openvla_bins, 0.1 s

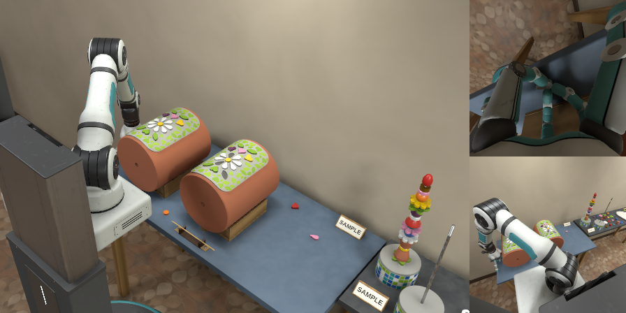R -391 -6 2105, 0 81 59, 86 30 -42, 13, tips 0 -13 132, 108 -35 132, 9 11 133, -10 13 133, -109 -36 132. Base. Camera 1298, 4 -79 -61

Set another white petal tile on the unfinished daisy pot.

127 122 126 129 129 130 0 128 128 128 128 128 128 128 128 128 128 128 128 128 128 128 128 128 128
